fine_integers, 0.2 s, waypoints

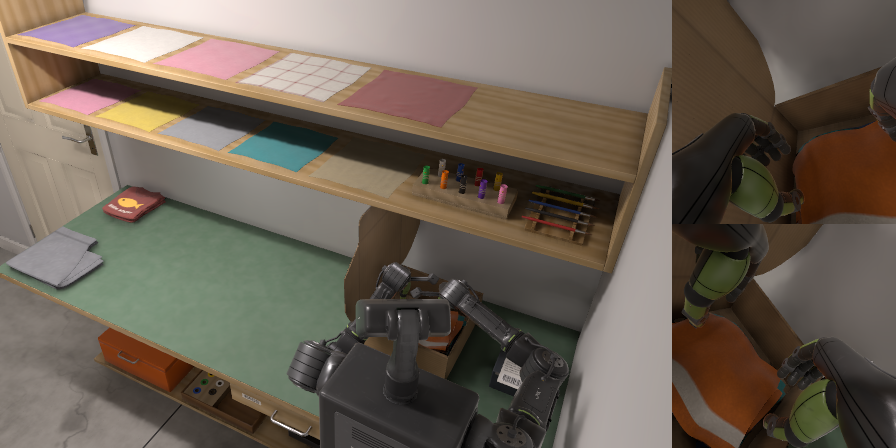R 578 91 168, 13 -1 -99, 92 38 12, 44, tips 14 17 124, 21 76 126, 4 76 126, -12 77 122, -27 79 109. L 576 228 173, 15 -1 -99, -90 -41 -13, 43, tips 14 -18 125, 21 -76 125, 4 -76 125, -13 -77 122, -28 -79 109. Base. Camera -678 -256 1384, 71 41 -58, 50 -86 0
57834,9092,16782,16934,25110,1003,4412,1441,1706,12429,2140,7608,12556,359,7630,12564,-1241,7665,12156,-2716,7855,10945,57606,22772,17253,-25682,16723,-2015,4314,1441,-1800,12453,2127,-7612,12524,427,-7615,12544,-1292,-7665,12191,-2776,-7852,10922,0,0,0

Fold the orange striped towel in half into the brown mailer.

57829,9128,16589,16935,25120,1007,4423,1455,1680,12430,2134,7548,12553,365,7567,12558,-1237,7631,12156,-2712,7809,10942,57623,22713,17072,-25678,16728,-2018,4415,1541,-1700,12453,2122,-7573,12521,432,-7585,12539,-1288,-7611,12190,-2768,-7806,10920,-6,2,-1
